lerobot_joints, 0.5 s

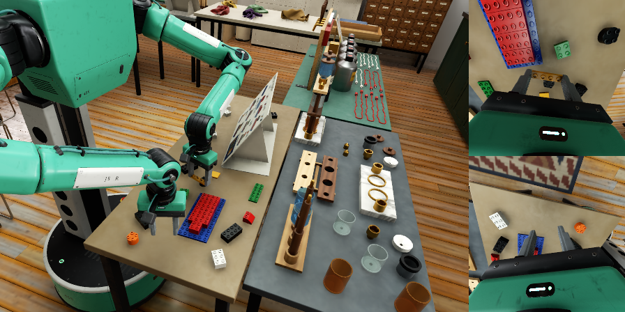R joints 89 49 -118 113 77 -65 -50, 497 -249 833, 0 -1 -100, -89 -45 1, 45. L joints 67 23 -99 105 -115 80 -16, 454 26 788, -1 1 -100, -98 21 2, 63. Torso joints 664. Base. Camera 824 -684 1475, -27 76 -59, 92 38 8
{"right_j1.pos": 89.0, "right_j2.pos": 49.3, "right_j3.pos": -117.9, "right_j4.pos": 112.7, "right_j5.pos": 77.2, "right_j6.pos": -64.6, "right_j7.pos": -50.0, "right_grip.pos": 41, "left_j1.pos": 66.8, "left_j2.pos": 22.6, "left_j3.pos": -98.6, "left_j4.pos": 105.5, "left_j5.pos": -115.1, "left_j6.pos": 80.1, "left_j7.pos": -15.5, "left_grip.pos": 57, "t1.pos": 663.5, "forward.pos": 0.0, "left.pos": 0.0, "turn_left.pos": 0.0}

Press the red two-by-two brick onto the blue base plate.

{"right_j1.pos": 89.0, "right_j2.pos": 49.3, "right_j3.pos": -117.9, "right_j4.pos": 112.7, "right_j5.pos": 77.1, "right_j6.pos": -64.6, "right_j7.pos": -49.9, "right_grip.pos": 41, "left_j1.pos": 65.3, "left_j2.pos": 17.2, "left_j3.pos": -95.1, "left_j4.pos": 92.4, "left_j5.pos": -114.0, "left_j6.pos": 79.6, "left_j7.pos": -6.4, "left_grip.pos": 48, "t1.pos": 663.5, "forward.pos": 0.0, "left.pos": -0.1, "turn_left.pos": 0.0}
